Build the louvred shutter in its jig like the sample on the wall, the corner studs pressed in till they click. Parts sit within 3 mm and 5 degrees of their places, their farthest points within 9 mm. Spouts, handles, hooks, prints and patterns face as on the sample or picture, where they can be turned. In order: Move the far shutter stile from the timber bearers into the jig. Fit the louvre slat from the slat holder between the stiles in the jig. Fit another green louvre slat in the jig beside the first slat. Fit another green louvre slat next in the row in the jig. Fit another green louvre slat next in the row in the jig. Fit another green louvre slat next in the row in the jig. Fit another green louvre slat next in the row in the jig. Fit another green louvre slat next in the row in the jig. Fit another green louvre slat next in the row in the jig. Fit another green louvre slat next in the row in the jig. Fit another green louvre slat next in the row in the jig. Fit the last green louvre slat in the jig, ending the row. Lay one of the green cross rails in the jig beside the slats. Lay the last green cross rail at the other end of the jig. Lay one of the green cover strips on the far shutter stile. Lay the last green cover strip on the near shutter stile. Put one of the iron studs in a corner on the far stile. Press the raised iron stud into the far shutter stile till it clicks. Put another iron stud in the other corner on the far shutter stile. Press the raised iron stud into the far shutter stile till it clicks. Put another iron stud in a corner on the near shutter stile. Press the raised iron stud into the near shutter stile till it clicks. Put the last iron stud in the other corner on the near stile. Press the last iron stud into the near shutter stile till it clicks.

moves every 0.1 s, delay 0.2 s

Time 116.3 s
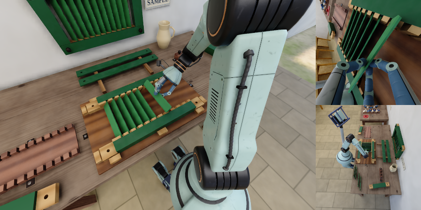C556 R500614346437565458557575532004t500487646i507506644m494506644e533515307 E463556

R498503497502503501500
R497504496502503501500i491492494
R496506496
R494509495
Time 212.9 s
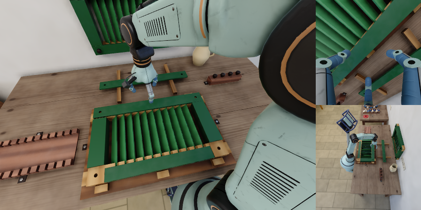C556 R487599337501600499465501594095t500445647i548528647m452528647e537509271 E489556

R500507497500507500500
R500506498
R500504499
hold
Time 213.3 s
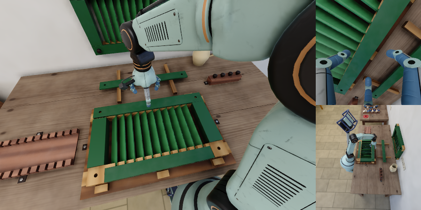C556 R488602334501600499482501598095t500445647i548528647m452528647e537509270 E489556

hold
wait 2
R500503500
R500508500
R500512500
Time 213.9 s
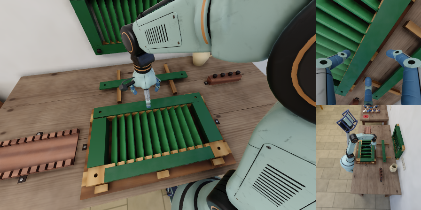C556 R488603334501600499483501598095t500445647i548528647m452528647e537509270 E489556

R500515501
R500516501500500501500
R500516500
R500516499
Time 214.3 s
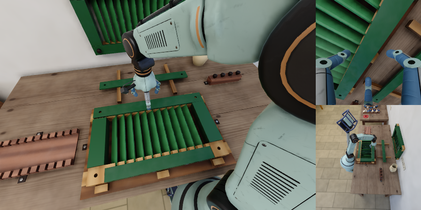C556 R488608334501600499483501598095t500445647i548528647m452528647e536509272 E489556

R500515500
R500511500
R500507500
R500503500
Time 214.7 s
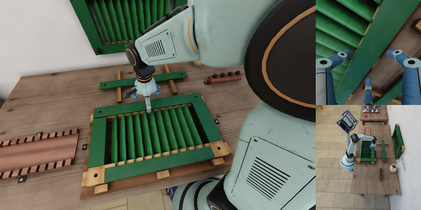C556 R488615334500600499483501598095t500445647i548528647m452528647e535510274 E489556

R500501500
hold
hold
Rt500510500i490494500m510494500
hold
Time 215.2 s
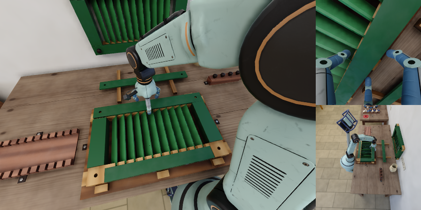C556 R488617334500600499483501598095t500445647i548528647m452528647e534511275 E489556

Rt500509500i490494500m510494500
Rt500503500i498499500m501499500
Rt500505499i493496499m507496499
Rt500507498i493496498m508496498
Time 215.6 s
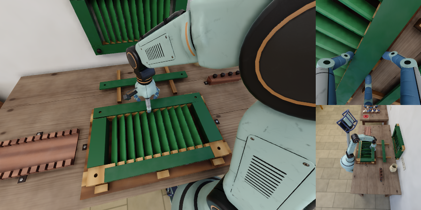C556 R488617334500600499483501598075t500453647i539522647m461522647e534511275 E489556

Rt500510499i490494498m511494498
Rt500512498i491493498m509493498
Rt500513498i491492498m508492498
Rt500515498i491491498m508491498
